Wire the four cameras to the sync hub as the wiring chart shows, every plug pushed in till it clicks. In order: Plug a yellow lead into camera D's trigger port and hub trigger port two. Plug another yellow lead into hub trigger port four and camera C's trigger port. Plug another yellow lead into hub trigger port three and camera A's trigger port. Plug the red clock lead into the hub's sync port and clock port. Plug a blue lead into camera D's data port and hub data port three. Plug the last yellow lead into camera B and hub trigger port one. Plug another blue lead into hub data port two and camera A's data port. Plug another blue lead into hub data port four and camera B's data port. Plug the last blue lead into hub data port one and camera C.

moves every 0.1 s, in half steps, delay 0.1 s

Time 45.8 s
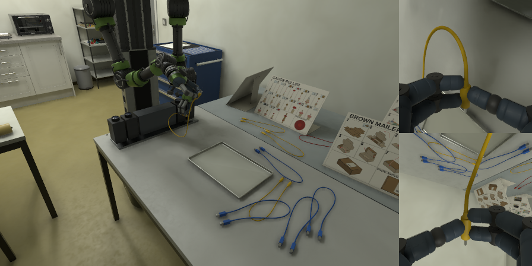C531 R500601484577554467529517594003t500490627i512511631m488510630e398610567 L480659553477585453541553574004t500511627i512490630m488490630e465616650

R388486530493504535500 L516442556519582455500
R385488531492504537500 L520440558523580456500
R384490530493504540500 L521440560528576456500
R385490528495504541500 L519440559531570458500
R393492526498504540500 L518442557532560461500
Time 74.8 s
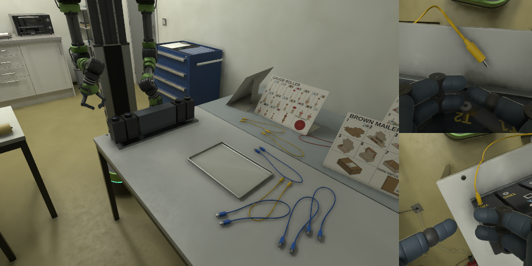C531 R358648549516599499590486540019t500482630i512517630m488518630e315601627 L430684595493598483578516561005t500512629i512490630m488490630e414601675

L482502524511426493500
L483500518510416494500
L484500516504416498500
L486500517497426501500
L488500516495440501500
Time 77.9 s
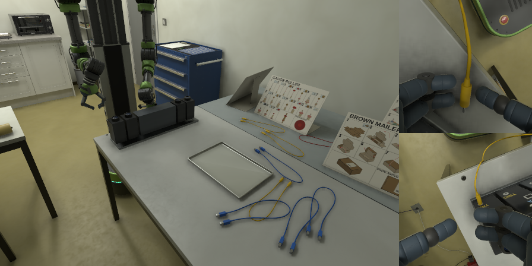C531 R358648550516599499590486540019t500482630i512517630m488518630e315601627 L425695602506600499510500600021t500519629i512482630m488481630e415600661

L499500502t500496500i500505500
Lt500496500i500505500m500505500
Lt500496500i500505500m500505500
Lt500496500i500505500m500505500
Lt500496500i500505500m500505500
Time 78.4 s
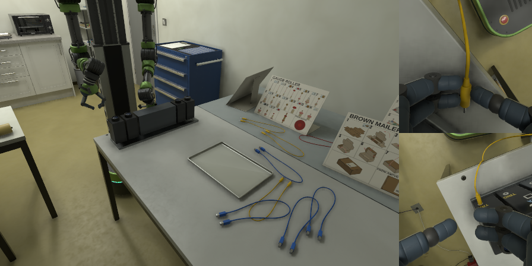C531 R358648549516599499590486540019t500482630i512517630m488518630e315601627 L425695602506600499510500600008t500513629i512489630m488488631e415600661

Lt500500501i500500499m500501500
L501500503501500498500t500496497i500503498m500503497
Lt500491494i500506496m500507495
Lt500489492i500508495m500509494
L500500500
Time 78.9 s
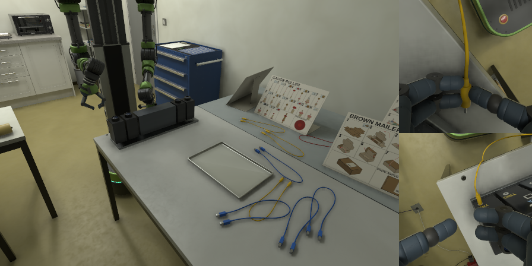C531 R358648549516599499590486540019t500482630i512517630m488518630e315601627 L425695602507600500510500600004t500511628i512490630m488490630e415600661

Li500509495
Lt500491495m500509496
Lt500495497i500505497m500505497
Lt500502500i500498499m500498499
Lt500507502i500493500m500493500
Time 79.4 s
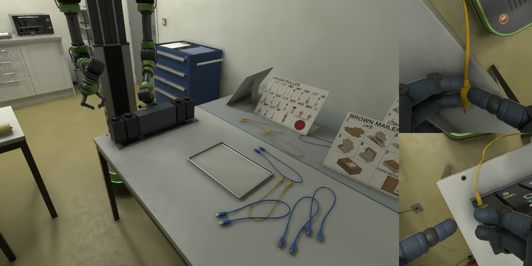C531 R358648550516599499590486540019t500482630i512517630m488518630e315601627 L425695602507600500510500600004t500511627i512490630m488490630e415600661

Lt500508503i500493501
Lt500507503i500494501m500494501
Lt500503502i500497501m500497501
Lt500502501i500499500m500499500
L501500503497500501500t500502501
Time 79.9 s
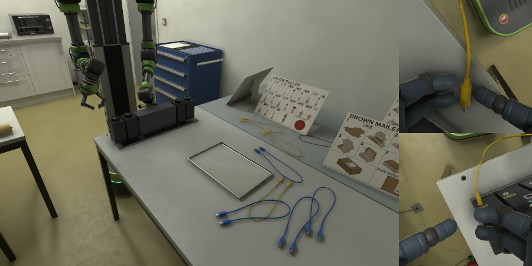C531 R358648549516599499590486540019t500482630i512517630m488518630e315601627 L425695602507600500510500600018t500518629i512483631m488482631e415600661

L500500504490500501500
L500502507481498501500
L500504507483498502500
L501504505
Lt500503502
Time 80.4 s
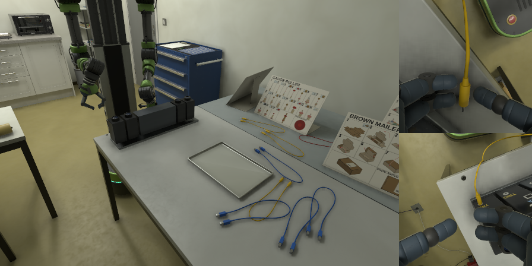C531 R358648550516599499590486540019t500482630i512517630m488518630e315601627 L425695602506599491509508599017t500517628i512483630m488483630e415600666

hold
hold
Lt500497502i500505500m500505500
Lt500497501
Lt500497501i500505500
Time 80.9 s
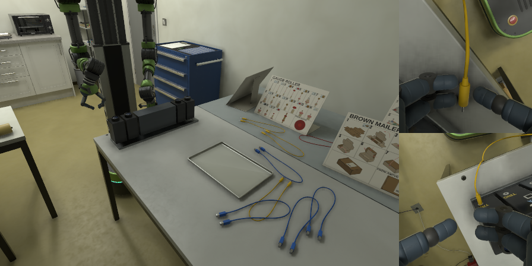C531 R358648549516599499590486540019t500482630i512517630m488518630e315601627 L426695602506599491509508599014t500516628i512484631m488484630e415600667

Lt500496501i500505500m500505500
Li500505500m500505500
Lt500502501i500501500m500502500
Lt500498499i500503498m500502498
Lt500493495i500506496m500505496
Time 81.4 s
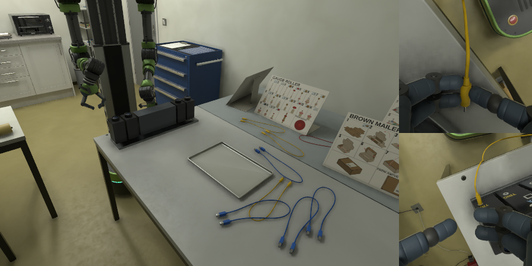C531 R358648549516599499590486540019t500482630i512517630m488518630e315601627 L426695602506599491509509599007t500513629i512489631m488489631e415600667

Lt500489493i500508495m500508495
Lt500490494
Lt500491495i500508496
Lm500508496
hold
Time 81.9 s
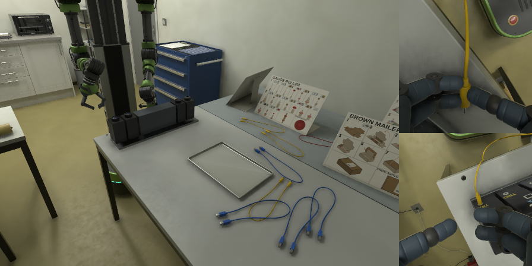C531 R358648550516599499590486540019t500482630i512517630m488518630e315601627 L426695602506599491509509599004t500510627i512490630m488489629e415600667

hold
L497492505
L494482506
L497472501498512499500t500493497m500507497
L503468495497528501500t500495498i500506497m500505498
L508474491495546501500
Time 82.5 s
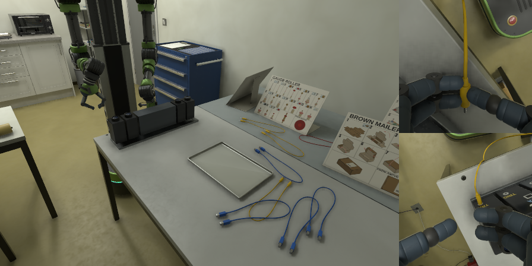C531 R358648549516599499590486540019t500482630i512517630m488518630e315601627 L425693603506599491510509599003t500510627i512489630m488489630e414601669

L508480491495558501500t500494497m500506497
L507484492493566500500
L504484493493568500500
L505486496494568503500
L506486494494566503500
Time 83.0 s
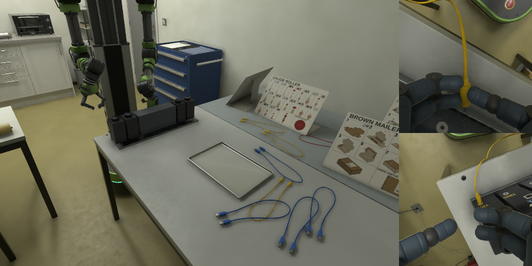C531 R358648549516599499590486540019t500482630i512517630m488518630e315601627 L427688600499599485551513585004t500510627i512489630m488490630e414601675

L506488494496558502500
L503490495496546502500
L501492498497528501500
hold
L499498502
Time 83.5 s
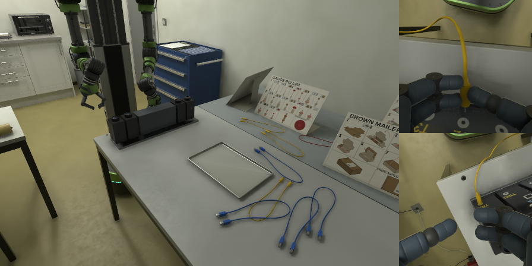C531 R358648550516599499590486540019t500482630i512517630m488518630e315601627 L427686599490598484580517558004t500510627i512489630m488490630e414601679

hold
hold
hold
L505498496500504500500
L510494490500506500500
L511494488500506500500
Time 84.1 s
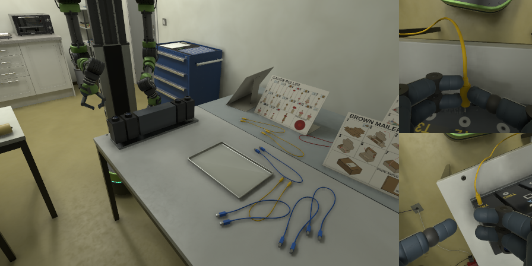C531 R358648550516599499590486540019t500482630i512517630m488518630e315601627 L428686598490598484581517556004t500510627i512489630m488490630e414601680

L508496491
L507498492
L506500494
L506500494
L506500494
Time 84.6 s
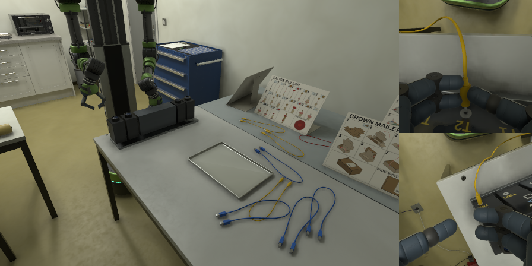C531 R358648549516599499590486540019t500482630i512517630m488518630e315601627 L430685596490598484582517554004t500510627i512489630m488490630e414601677

L506498494
L505498496
hold
Lt500493496i500508496
Lt500492495m500508496
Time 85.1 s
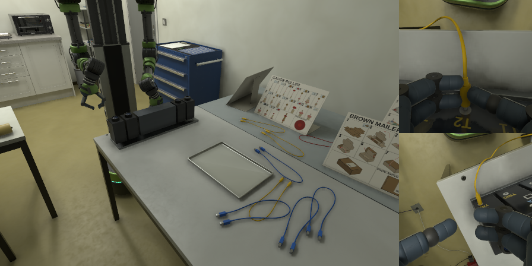C531 R358648550516599499590486540019t500482630i512517630m488518630e315601627 L430685595490598484582517554004t500510627i512489630m488490630e414601676

Lt500491495i500509495
L501498498
Lt500491495
Lm500509495
L503500495
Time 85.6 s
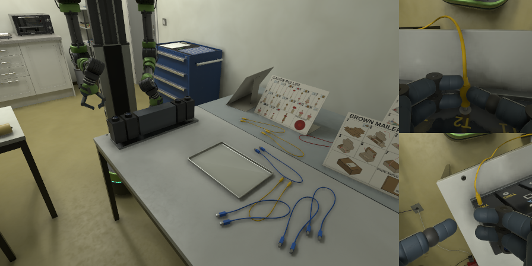C531 R358648550516599499590486540019t500482630i512517630m488518630e315601627 L431685595490598484582517554003t500510627i512489631m488490630e414601676

L507500492
L509498489
L509498489
L510498487
L510498487
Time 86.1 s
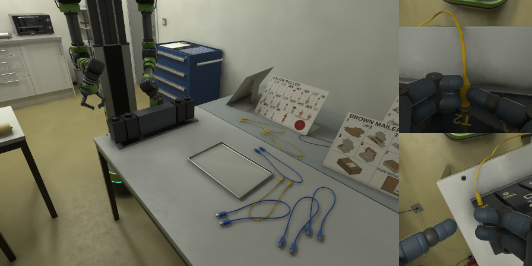C531 R358648550516599499590486540019t500482630i512517630m488518630e315601627 L431685594490598485582517554003t500509627i512489631m488490630e414601675

L509498489497500501500
hold
hold
hold
R485490503t500498500i500501500m500501500 L501498498m500508495
R466480503 L498498499t500497498i500505497m500504497
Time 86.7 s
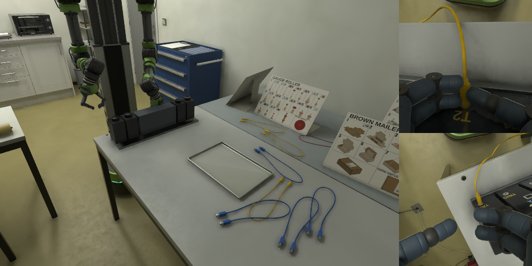C531 R358648550516599499590486540019t500482630i512517630m488518630e315601627 L432685593490598484582518554003t500509627i512489631m488490630e414601674

R441468503500502500500 L497498501t500504501i500498499m500497499
R421458501500504500500i500501500 L499496502t500509503i500494500m500493501
R398448501500506500500 L497484505t500509503i500493500m500493501
R381438498499506502500 L492468514502500501500t500507502
R370434501499506502500 L480444527t500502500m500498500
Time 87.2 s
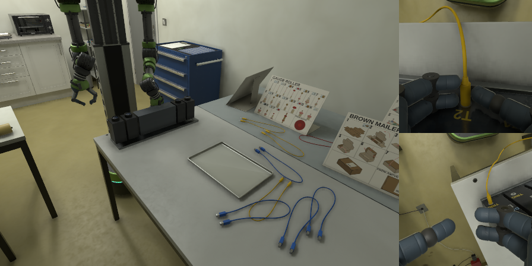C531 R344641549517599499591485539021t500480630i512519631m488518631e313600632 L432685593490598484582518554015t500517629i512485630m488485630e414601675

R366430501499506502500 L470424540502498501500t500502500i500498500m500498500
R367432502501506503500 L469400542500486500500t500501500
R373434501 L474380538496470500500
R386440501501504503500 L485364526476452502500
R398448501501504503500 L499358518457440503500
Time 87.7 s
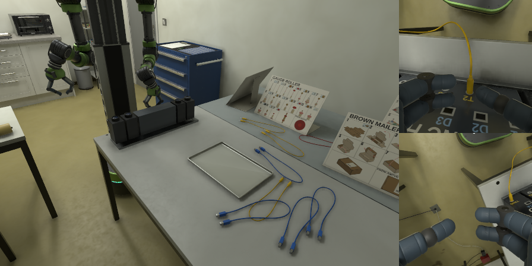C531 R316627549517599498593485535022t500480630i512519631m488518631e317600637 L427667600491598482578518560021t500520630i512481631m488482631e413601685

R416456502501504503500 L535368515448430502500
R433464501 L570386515451420504500
R458476501499502502500 L603420513461412508500
L620454512469408510500
L626480510475408511500
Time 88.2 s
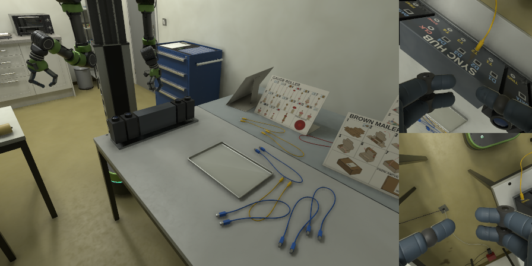C531 R298618550516599498594486532022t500480630i512519631m488518631e320601631 L436640603507587451538544582022t500520630i512481631m488481631e410598699

L623494511479406513500
L620498511479406516500
L616500516479406516500
L613500524478408518500
L607500534478408518500
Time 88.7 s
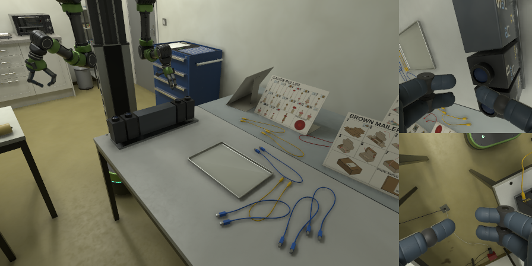C531 R297617549515599498594486532022t500480630i512519631m488518631e320601631 L461637604532581450478558579022t500520630i512481631m488481631e405600691

L604500548478408518500
L597500560480408519500
L587498573481408521500
L581498584481408521500
L572500595483408522500
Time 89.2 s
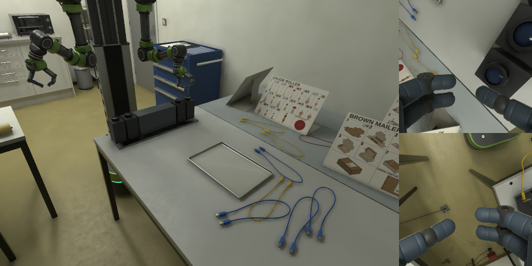C531 R297617549515599498594486532022t500480630i512519631m488518631e320601631 L487638616551580470424559528022t500520630i512481631m488481631e408601682

L567506601484408523500
L563522603489410528500
L560546599493412533500
L553574581499418541500
L540596560505428551500
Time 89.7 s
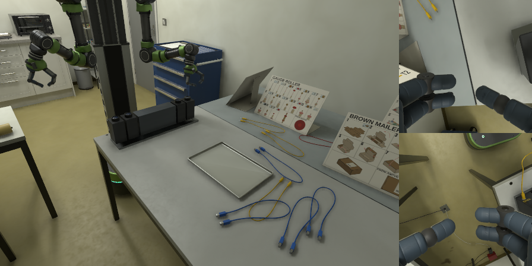C531 R297617549515599498594486532022t500480630i512519631m488518631e320601631 L502641638546589496417542464022t500520630i512481631m488481631e413601678

L526600536509442553500
L513594517510454552500
L504578505507460536500
L499562502504464521500
L497538501502476508500
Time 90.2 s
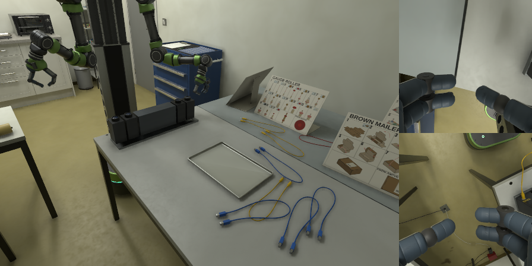C531 R298617549515599498594486532022t500480630i512519631m488518631e320601631 L508662646508599514430516430022t500520630i512481631m488481631e432599672

hold
hold
hold
L499500502
hold
B504501501
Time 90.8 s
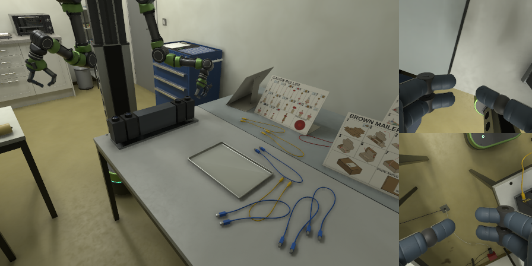C531 R297617549515599498594486532022t500480630i512519631m488518631e320601631 L507667646503599516438514423022t500520630i512481631m488481631e434599672

B512504503
B521506505
B530509507
B537511510
B544513512
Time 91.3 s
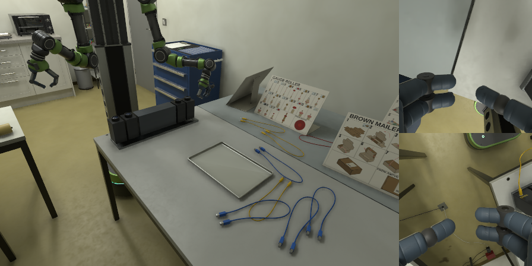C531 R304617544516599498593486533022t500480630i512519631m488518631e326601624 L513667643503599515438514422022t500520630i512481631m488481631e440599667

B550515513
B555516513
B558517514
B560518516
B561519516
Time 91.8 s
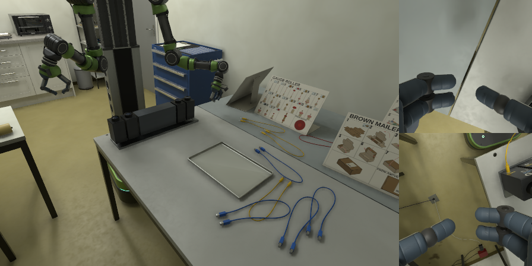C531 R332617521516599499592486538022t500480630i512519631m488518631e349601604 L535667631502599516442514420022t500520630i512481631m488481631e460599652

B561519516
B559518515
B556517515
B553516513
B548515512
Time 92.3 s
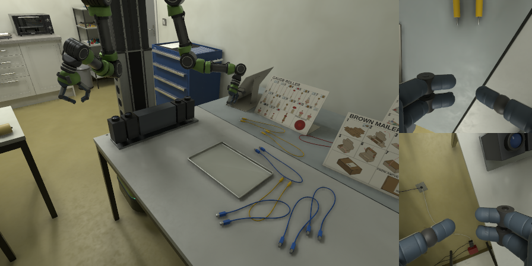C531 R365617498515599500589486543022t500480630i512519631m488518631e377601581 L562668619501599516447514416022t500520630i512481631m488481631e486599636

B541513511
B534510509
B526507507
B518505504
B509503502
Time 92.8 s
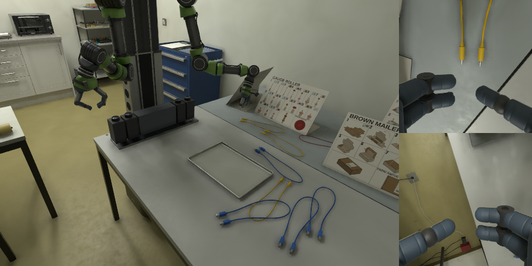C531 R388617483515599500588486546022t500480630i512519631m488518631e396601568 L580668612500599516450514414022t500520630i512481631m488481631e502599626

hold
hold
hold
hold
hold
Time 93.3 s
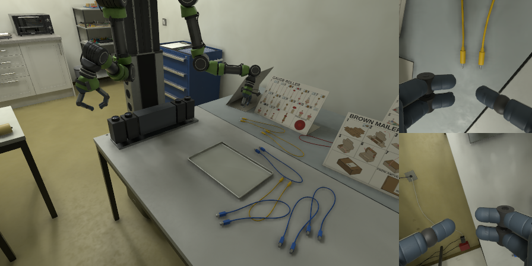C531 R389617483516599500587486547022t500480630i512519631m488518631e399601566 L581667611500599516450514414022t500520630i512481631m488481631e504599625

L503508505
L504516514497498500500
L515536517493498502500
L525554517492498504500
L530566511
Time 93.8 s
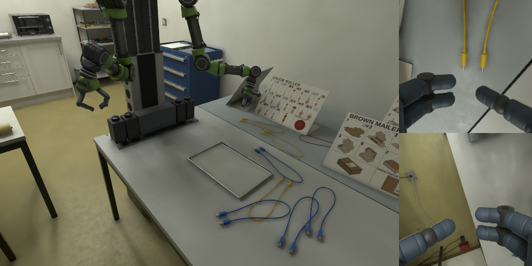C531 R390617482515599500587486547022t500480630i512519631m488518631e399601566 L582670613500599514451512414022t500520630i512481631m488481631e506598625

L525566507496500502500
L516556503
L506542502
L500524503
hold
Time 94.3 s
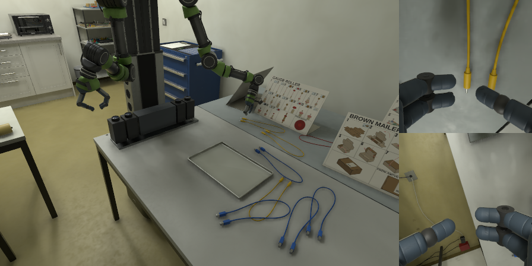C531 R390617482515599500587486547022t500480630i512519631m488518631e399601566 L588684614497599511451509413022t500520630i512481631m488481631e517595626

hold
L498498499
hold
hold
hold
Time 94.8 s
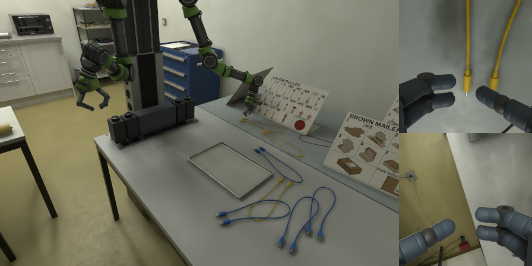C531 R390617482515599500587486547022t500480630i512519631m488518631e399601566 L587685614498599511451509413022t500520630i512481631m488481631e518595626

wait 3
L492508506500496500500
L488520511498492499500
L486536511498492499500
L489544507498494499500
L493542502
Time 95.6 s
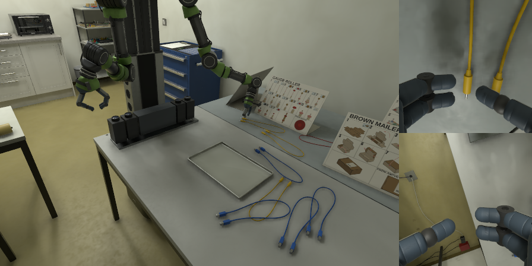C531 R390617482515599500587486547022t500480630i512519631m488518631e398601566 L586689615498599511454508412022t500520630i512481631m488481631e517595626

L498532499
L498518499
hold
hold
L499502502
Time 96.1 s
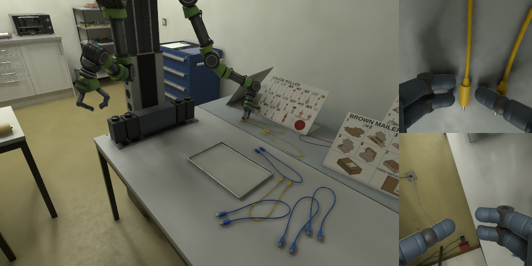C531 R389617482516599500587486547022t500480630i512519631m488518631e399601566 L585695615498599510455508411020t500519629i512481631m488481631e520594626

hold
Lt500497501i500504500m500504500
Lt500496501i500505500m500505500
Li500505500m500505500
L499502502t500496501i500505500m500505500
Lt500496501i500505500m500505500
Lt500496501i500505500m500505500
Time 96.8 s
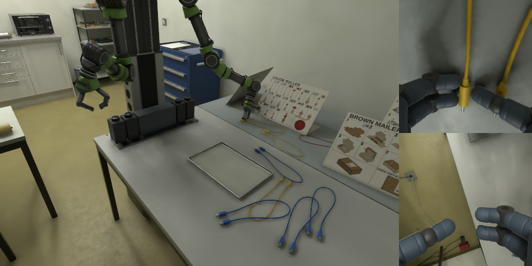C531 R389617482516599500587486547022t500480630i512519631m488518631e399601566 L585695615498599510455508411010t500514629i512486631m488486631e520594626

Lt500501501i500505500m500501500
Lt500500499i500501499m500502499
Lt500497498i500502498m500503497
Lt500495497i500503497m500505497
hold
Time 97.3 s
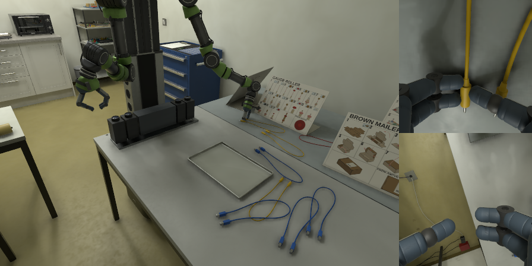C531 R389617482516599500587486547022t500480630i512519631m488518631e399601566 L586695615498599510455508411006t500512628i512489631m488489631e521594626

Li500504498
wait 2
R511508499501506498500 L499498502501500496500
R525518495501516498500 L500494500499500492500
R548532485503528497500 L500486497497504485500
R566546476502538494500 L497476495495508481500
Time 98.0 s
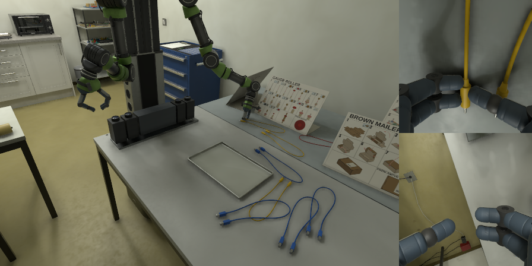C531 R391618482516599500589486543022t500480630i512519631m488518631e398601566 L586695615500599511455509411005t500511628i512490630m488489630e519594626

R585560468500546490500 L491466492495520475500
R600572465494552488500 L489460491491530472500
R610578473490554484500 L490460490489538473500
R615582485488556480500 L494460492487542471500
R613582510489560476500 L494452495487544469500
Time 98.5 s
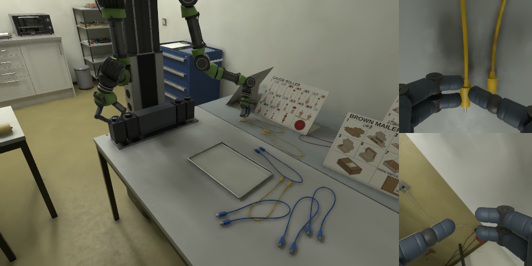C531 R408630476520598494597481515022t500480630i512519631m488518631e397601561 L585689613517598505446513417005t500511628i512490630m488489630e504599627

R609582537490562474500 L491440498488546464500
R598576569494566472500 L489418491489548460500
R586568593500568472500 L487402481488554454500
R572564602505568475500 L479384465489564447500
R562562602510566482500 L473374454490574443500
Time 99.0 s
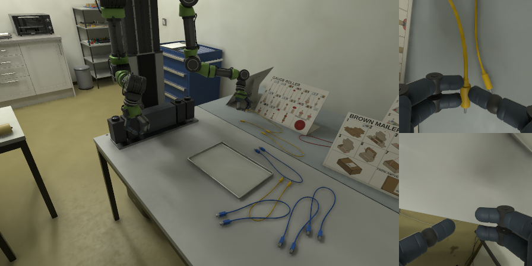C531 R435649483530592473587463468022t500480630i512519631m488519631e392600568 L584673611543589483423526442005t500511628i512490630m488489630e489601627

R552562588513558490500 L467370445491582441500
R543560574514550496500 L467372442491586441500
R533556555511542499500 L467376442490588440500
R524550540507534498500 L467378442490588440500
R514534524 L463378441490586440500
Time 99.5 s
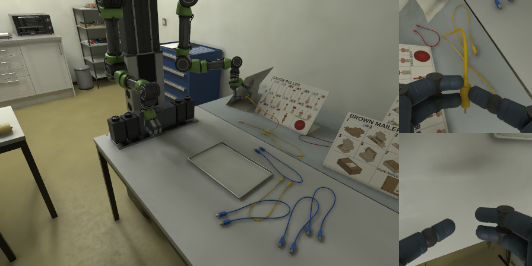C531 R446663501522592468562461432022t500480630i512519631m488519631e386599570 L578645598555563446421560488005t500511628i512490630m488489630e475601626

R506516512503508497500 L460374439488584439500
R499504504 L455374438487578440500
L452374438484574441500
L451376440483568442500
L448378440481562444500
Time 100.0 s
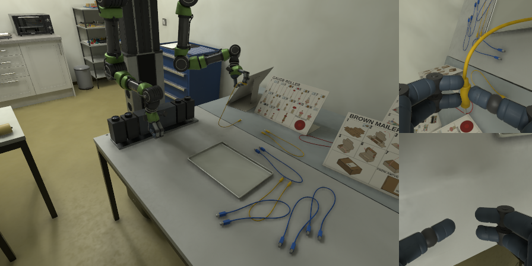C531 R448667504520592467555462426022t500480630i512519631m488519631e385599570 L569617584533536413460589521005t500511628i512490630m488489630e473600626

L447378439481560444500
L445378435480560445500
L439378430477562445500
L428380424476564447500
L415386421475564451500
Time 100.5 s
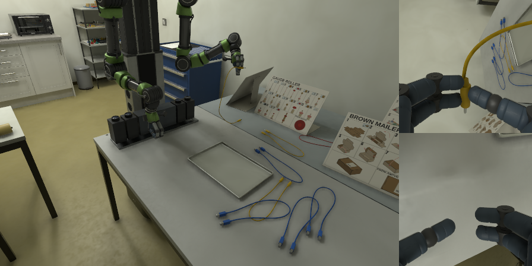C531 R448667504520592468555462426022t500480630i512519631m488519631e385599570 L556589569499515401510598515005t500511628i512490630m488489630e477601627

L405392420476564460500
L399402421476560470500
L397412421476560478500
L396422425477558484500
L396428428479556488500
